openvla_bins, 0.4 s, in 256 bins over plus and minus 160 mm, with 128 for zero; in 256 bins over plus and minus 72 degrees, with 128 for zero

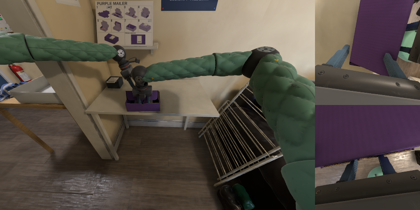R -88 -21 692, -1 64 77, 100 -2 2, 50. L -154 -141 724, 34 73 59, 2 62 -79, 85. Base. Camera 494, 0 -79 -62

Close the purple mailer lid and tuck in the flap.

128 128 127 128 128 128 115 127 148 144 128 128 128 197 128 128 128
